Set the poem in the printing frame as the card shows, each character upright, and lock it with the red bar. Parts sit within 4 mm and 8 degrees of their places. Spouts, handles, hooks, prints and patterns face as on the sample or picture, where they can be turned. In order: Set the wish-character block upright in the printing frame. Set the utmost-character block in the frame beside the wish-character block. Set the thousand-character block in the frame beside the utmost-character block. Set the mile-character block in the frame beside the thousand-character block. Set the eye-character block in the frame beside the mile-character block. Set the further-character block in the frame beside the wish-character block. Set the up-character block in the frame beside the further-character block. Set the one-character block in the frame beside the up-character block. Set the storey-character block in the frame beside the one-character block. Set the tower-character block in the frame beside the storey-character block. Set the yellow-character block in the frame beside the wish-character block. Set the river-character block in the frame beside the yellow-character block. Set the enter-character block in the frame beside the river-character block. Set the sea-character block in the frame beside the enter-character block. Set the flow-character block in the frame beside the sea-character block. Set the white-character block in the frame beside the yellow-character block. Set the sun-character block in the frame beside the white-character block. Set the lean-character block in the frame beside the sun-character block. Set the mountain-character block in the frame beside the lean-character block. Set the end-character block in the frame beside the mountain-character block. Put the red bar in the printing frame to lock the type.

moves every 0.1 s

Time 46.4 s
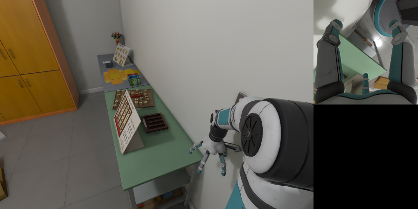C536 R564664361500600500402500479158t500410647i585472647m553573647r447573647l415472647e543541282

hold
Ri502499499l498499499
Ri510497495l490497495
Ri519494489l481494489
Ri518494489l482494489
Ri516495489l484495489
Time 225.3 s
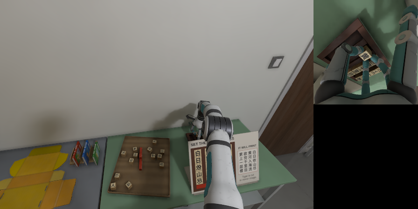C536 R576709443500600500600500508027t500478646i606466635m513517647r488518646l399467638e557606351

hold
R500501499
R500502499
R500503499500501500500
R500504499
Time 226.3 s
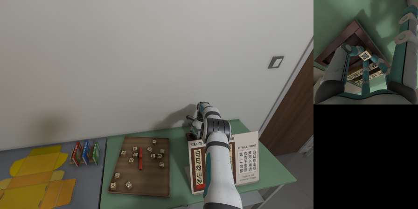C536 R576712445500600500600500506027t500478646i606466635m513517647r488518646l399467638e557610352

R500499500m499498500r501497499
hold
hold
hold
R500498499t500502499m500499499r500499499
Rt500501500m500500499r500501500
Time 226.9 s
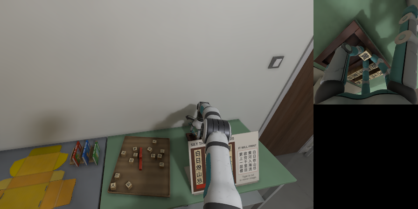C536 R576712445500600500600500506027t500478646i606466635m513517647r488518646l399467638e557610352

R500498499t500499500m500501500
Rm501501500r499501500
R500498499t500499499
R500497499t500499500m502501500r499501500
R500492499t500498500m501501500r499501500
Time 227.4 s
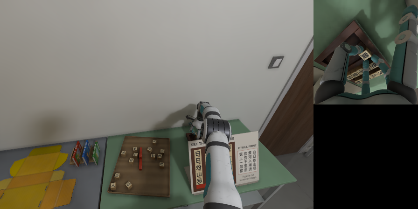C536 R576712445500600500600500506030t500477646i606466635m514519647r487519646l399467638e557610352

R499487498i501500499m502502500r499502500l498499499
R494482497t500496500i504499497m503504500r497503500l494498496
R487479495i505498496l493498495
R476477492500501501500i505498496l493498494
R466479489i503499497l494498495
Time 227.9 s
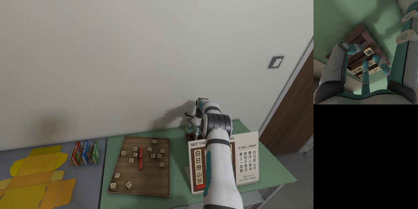C536 R571703443500600500600500506039t500473646i611464631m517522647r484522646l393465633e554601350

R454484485500502500500
R445490482499503500500m500500499
R440494480499503500500l498499499
R438497480500503500500
R437498480500503500500
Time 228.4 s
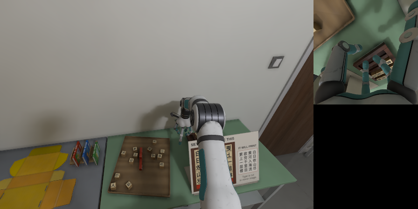C536 R542698434500600500600500501040t500472646i612464630m517522646r484522646l387463629e541586345

R438499480500503501500
R438499481500503501500
R438499480500503500500
R438499480499503500500
R438499480500503501500
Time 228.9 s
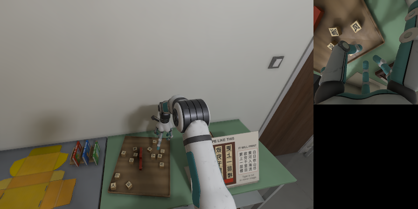C536 R509698424501600500600499495040t500472646i612464630m517523646r484522646l387463629e525580340

R439499481500503501500
R439498481500503501500
R439499480500503501500
R439499480500503501500
R439500480500503500500
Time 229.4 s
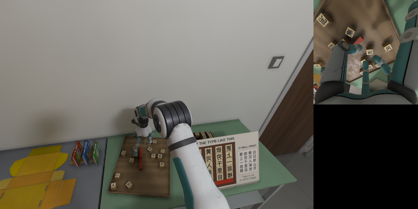C536 R476698414500600500599500489040t500472646i612464630m517523646r484522646l387463629e510579335

R440502481500503500500
R444506482500502501500
R450510484499502501500
R462513487500502501500
R473516491
